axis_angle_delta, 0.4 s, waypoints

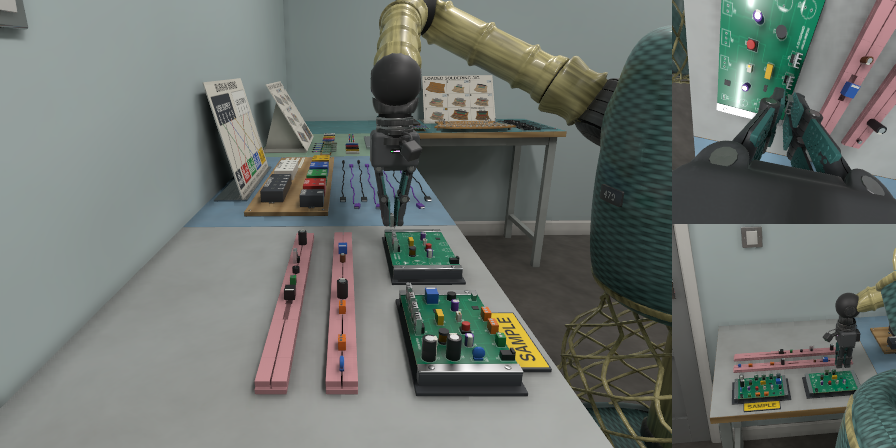R 588 -29 73, 0 1 -100, 100 -6 0, 10. Camera 730 772 327, -5 -95 -32, -100 5 -1

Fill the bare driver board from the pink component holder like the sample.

position: -0.4 -0.8 -1.7; rotation: -0.83 0.54 -0.11 0.4; gripper: 0.0
